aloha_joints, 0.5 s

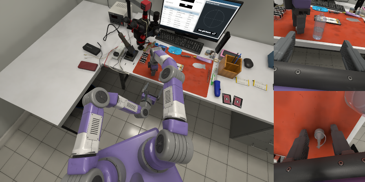R joints 29 75 19 39 -41 63 -81, 594 -390 14, 2 -1 -100, -96 29 -2, 46. L joints -18 91 26 101 -11 -69 135, 413 -310 94, 66 -73 -17, -74 -67 0, 94. Torso joints 216. Camera 31 -24 885, 45 -18 -88, -37 -93 0
[-0.313, 1.590, 0.450, 1.762, -0.199, -1.199, 2.355, 1.00, 0.508, 1.301, 0.331, 0.684, -0.721, 1.095, -1.408, 0.49, 0.216]

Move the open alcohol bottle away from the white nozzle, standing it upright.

[-0.313, 1.590, 0.450, 1.762, -0.199, -1.199, 2.355, 1.00, 0.495, 1.187, 0.334, 0.769, -0.703, 1.136, -1.386, 0.58, 0.216]
